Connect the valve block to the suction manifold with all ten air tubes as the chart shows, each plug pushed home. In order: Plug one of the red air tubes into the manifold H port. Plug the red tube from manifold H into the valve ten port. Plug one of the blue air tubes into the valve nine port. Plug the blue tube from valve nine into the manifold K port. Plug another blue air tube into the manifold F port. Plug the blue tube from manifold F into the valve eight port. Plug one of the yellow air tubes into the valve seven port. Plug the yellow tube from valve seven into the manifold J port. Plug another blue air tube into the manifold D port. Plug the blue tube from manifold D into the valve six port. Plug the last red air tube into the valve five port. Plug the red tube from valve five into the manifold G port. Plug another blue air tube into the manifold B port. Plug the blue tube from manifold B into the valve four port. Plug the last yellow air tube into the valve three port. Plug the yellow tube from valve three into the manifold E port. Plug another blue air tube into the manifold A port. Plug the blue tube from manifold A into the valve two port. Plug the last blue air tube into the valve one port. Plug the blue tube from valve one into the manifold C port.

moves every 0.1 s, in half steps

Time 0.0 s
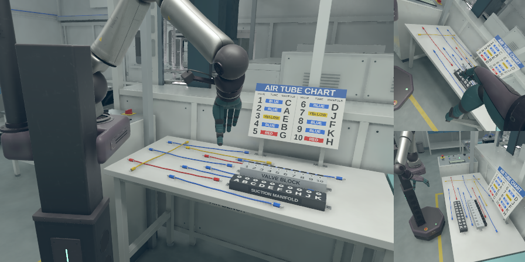C517 R517560437500600500507500600096t515488623i521606624m504606625r487607622l472604602e466459458

R499500501
hold
Re504494498
R497500500e510488498
Re515480495
Re521476495
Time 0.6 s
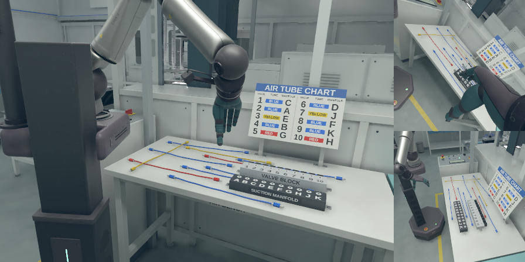C517 R517560437500600500507500600096t515488623i521606624m504606625r487607622l472604602e467457457

Re522474493
Re524472492
Re524472492
R499498501e522474493
Re518480495
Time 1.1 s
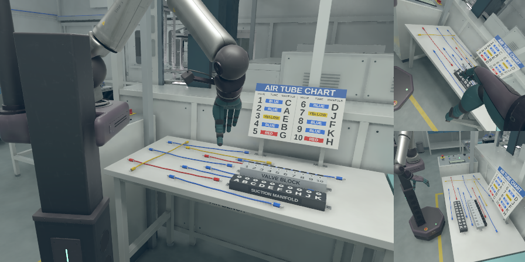C517 R517560437500600500507500600096t515488623i521606624m504606625r487607622l472604602e472452456

Re511484497
hold
hold
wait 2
Rm500498500
Ri498500500m500481499r500489501l500498501
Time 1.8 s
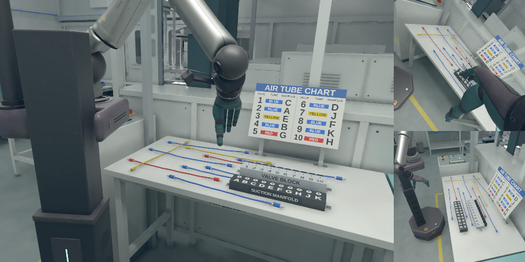C517 R517560437500600500507500600096t515488623i521606624m504606625r487607622l472604602e474450455

Ri496500500m500456485r500458494l502476507
Ri495500500m502445462r502437467l506446496
Rm502459456r503450448l507439468
Ri498500500m502483469r502477457l505462455
Rl501489465
